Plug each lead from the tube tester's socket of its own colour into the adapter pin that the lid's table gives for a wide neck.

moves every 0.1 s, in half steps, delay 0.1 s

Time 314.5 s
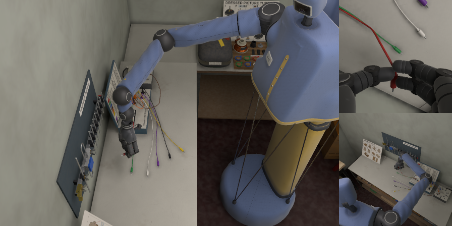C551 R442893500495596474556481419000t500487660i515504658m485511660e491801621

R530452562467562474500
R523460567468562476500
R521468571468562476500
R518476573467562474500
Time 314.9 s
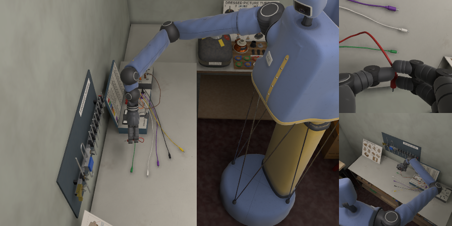C551 R447883513494589454510455411000t500487660i515504658m485511660e500810649

R513482577465562475500
R508488577467562477500
R507494579467562477500e593534613
R507496579465562475500e596528608
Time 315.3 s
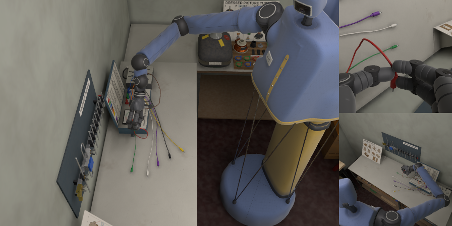C551 R450878528484578440463439430000t500487660i515504658m485511660e516819675

R505498580464562477500e601524605
R505498583462560478500
R504498585462560481500
R504498588460558482500e602494592
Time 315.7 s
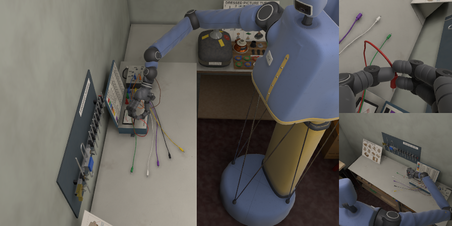C551 R450878545468566432429436471000t500487660i515504658m485511660e536823696

R505498587460554485500e599484587
R505496590459550487500e596484577
R505498590457546488500e592486567
R503498591457542491500
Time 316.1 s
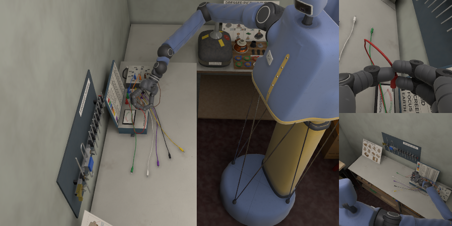C551 R451877564448552432419444519000t500487660i515504658m485511660e556821713

R506498594458538493500
R506498599457536494500
R508502607455532495500
R511504615453526496500
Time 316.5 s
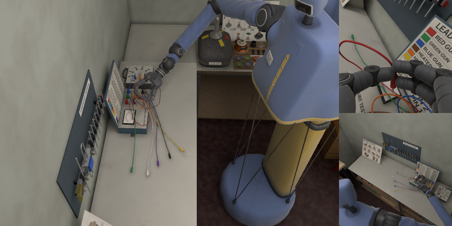C551 R451876584433537436426462556000t500487660i515504658m485511660e573816725

R514506623453518499500e557458538
R515508629456512500500
R516508633461506501500
R519510634468502500500
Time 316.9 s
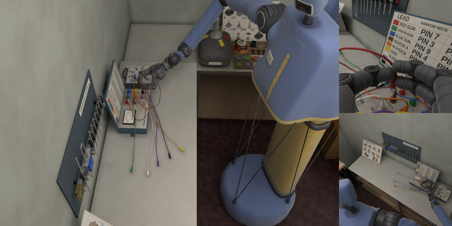C551 R453877610425518437434486574000t500487660i515504658m485511660e585807733

R521510633480500499500
R521510633
R519512634
R519518631
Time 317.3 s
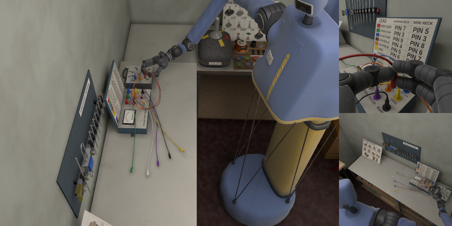C551 R457879638425509435435498576000t500487660i515504658m485511660e590795738

R514534620
R507550600
R501562568e510556490
R497564537
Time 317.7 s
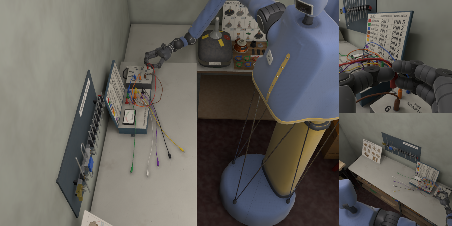C551 R460886663425509435434498576000t500487660i515504658m485511660e591790740

R494552516
R497536507
R500514503
hold
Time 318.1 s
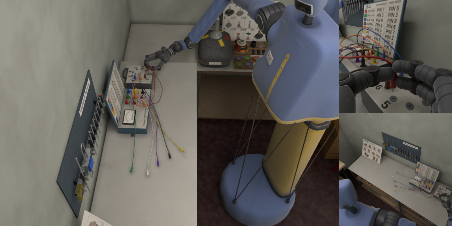C551 R458898668425508435435498576000t500487660i515504658m485511660e593802737

hold
hold
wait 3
R503498498
R503504498503500500500
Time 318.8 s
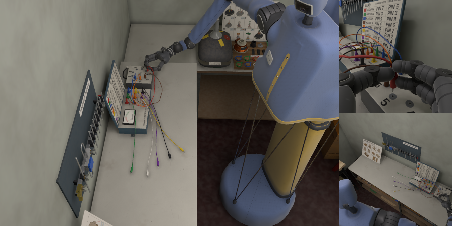C551 R458899668424509435435498576000t500487660i515504658m485511660e593802737

R502508499504500499500
R503508500504500499500
R503506500504500499500
R500506497
